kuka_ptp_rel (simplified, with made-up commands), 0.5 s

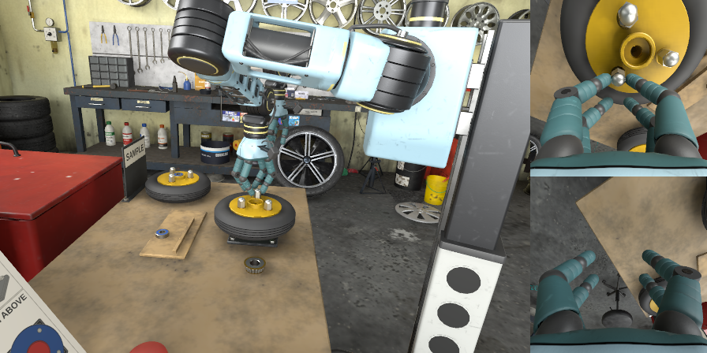R joints 103 47 -108 110 -84 79 153, 445 -167 171, 0 0 -100, 3 100 0, 58, tips 18 -37 131, 19 37 131, -19 37 131, -19 -37 131. L joints 101 27 -116 114 -89 67 145, 382 63 106, 0 0 -100, 49 87 0, 16, tips 19 16 131, 19 -16 131, -19 -15 131, -19 15 131. Torso joints 720. Base. Camera -8 779 426, 42 -84 -34, -89 -46 5

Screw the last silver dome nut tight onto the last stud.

R: PTP_REL {A1 -0.27, A2 -0.04, A3 -0.19, A4 0.02, A5 -0.31, A6 -0.32, A7 0.09}
R: GRIP(58.3)
L: PTP_REL {A1 -0.58, A2 -0.98, A3 0.21, A4 2.58, A5 -1.79, A6 -0.14, A7 -55.89}
L: GRIP(0.0)
L: SET_thumb({thumb_x 0.0, thumb_y -16.5, thumb_z -7.7})
L: SET_index({index_x 0.0, index_y 23.8, index_z -12.6})
L: SET_middle({middle_x 0.0, middle_y 22.6, middle_z -12.1})
L: SET_ring({ring_x 0.0, ring_y -22.3, ring_z -12.3})
SET_torso({t1 2.9})
